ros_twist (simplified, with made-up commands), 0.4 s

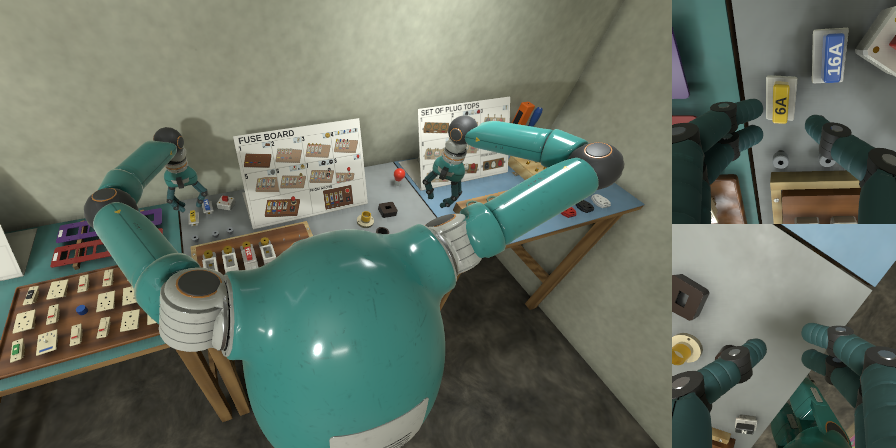R 300 -449 172, 0 -1 -100, -85 -53 0, 27, tips 0 -22 145, 12 21 147, -12 21 147. L 592 265 79, 0 0 -100, -8 -100 0, 32, tips 0 25 145, 12 -24 146, -12 -24 147. Base. Camera -305 159 856, 63 -29 -72, -35 -93 6

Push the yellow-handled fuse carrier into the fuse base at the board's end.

right_twist: {linear: {x: 0.000, y: 0.000, z: 0.000}, angular: {x: 0.00, y: 0.00, z: 0.00}}
right_gripper: {position: 0.027}
right_thumb: {thumb_x: 0.000, thumb_y: 0.000, thumb_z: 0.000}
right_index: {index_x: 0.000, index_y: 0.000, index_z: 0.000}
right_middle: {middle_x: 0.000, middle_y: 0.000, middle_z: 0.000}
left_twist: {linear: {x: 0.001, y: 0.007, z: -0.052}, angular: {x: 0.01, y: -0.01, z: 0.00}}
left_gripper: {position: 0.032}
left_thumb: {thumb_x: 0.000, thumb_y: 0.000, thumb_z: 0.000}
left_index: {index_x: 0.000, index_y: 0.000, index_z: 0.000}
left_middle: {middle_x: 0.000, middle_y: 0.000, middle_z: 0.000}
cmd_vel: {linear: {x: 0.000, y: 0.000}, angular: {z: 0.000}}
